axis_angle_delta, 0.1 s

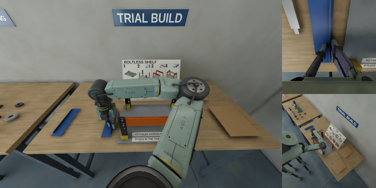R 556 158 25, 0 -1 -100, -1 -100 1, 14. Base. Head -2 40. Camera 241 -3 506, 77 -2 -64, -3 -100 0

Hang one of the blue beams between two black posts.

position: 0.0 0.0 -0.2; gripper: 0.7
base: 0.0 0.0 0.0
